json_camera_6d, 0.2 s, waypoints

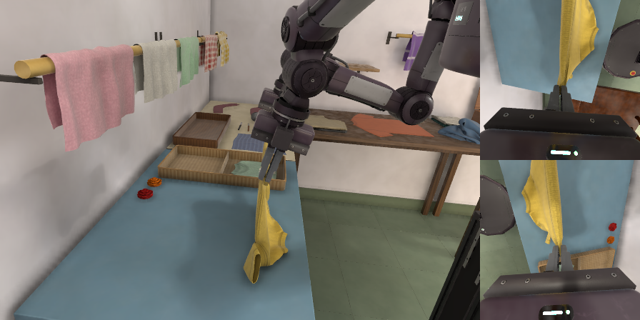R 79 -64 846, -30 86 41, -95 -32 -2, 4. L 53 29 630, -30 86 41, 95 32 1, 3. Base. Camera 547, 6 -91 -40
{"right": {"position": [0.079, -0.064, 0.846], "rotation": [-0.114, 0.397, -0.911, -0.948, -0.318, -0.020], "gripper": 0.004}, "left": {"position": [0.053, 0.029, 0.630], "rotation": [0.117, -0.394, 0.912, 0.948, 0.317, 0.015], "gripper": 0.003}, "base": [0.000, 0.000, 0.000]}

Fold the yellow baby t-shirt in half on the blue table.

{"right": {"position": [0.044, -0.037, 0.861], "rotation": [-0.114, 0.396, -0.911, -0.951, -0.309, -0.015], "gripper": 0.005}, "left": {"position": [0.018, 0.056, 0.646], "rotation": [0.115, -0.392, 0.913, 0.956, 0.294, 0.006], "gripper": 0.000}, "base": [0.000, 0.000, 0.000]}
